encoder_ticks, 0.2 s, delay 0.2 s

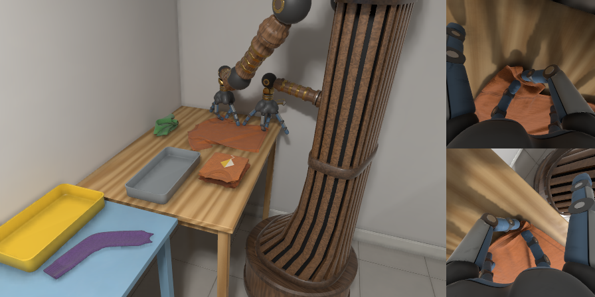R joints -5 -17 -4 117 -1 -100 -96, 398 -186 813, 0 0 -100, -25 97 0, 11, tips 0 -16 174, 129 0 171, 0 14 173, -128 0 171. L joints -17 39 -36 50 22 -84 122, 672 -146 814, 0 0 -100, -21 -98 0, 10, tips 0 17 174, 132 0 168, 0 -13 172, -132 0 168. Torso joints 529. Base. Camera -483 1291 1580, 55 -69 -47, -77 -63 2
1989,1850,2006,3381,2034,915,958,11,0,-16,174,129,0,171,0,14,173,-128,0,171,1851,2491,1640,2620,2293,1094,3436,10,0,17,174,132,0,168,0,-13,172,-132,0,168,529,0,0,2048

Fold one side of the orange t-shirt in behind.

1988,1851,2007,3376,2034,919,953,24,0,-23,178,132,0,168,0,21,178,-129,0,169,1850,2494,1641,2612,2295,1099,3434,21,0,21,178,125,0,173,0,-20,176,-126,0,172,528,0,0,2048
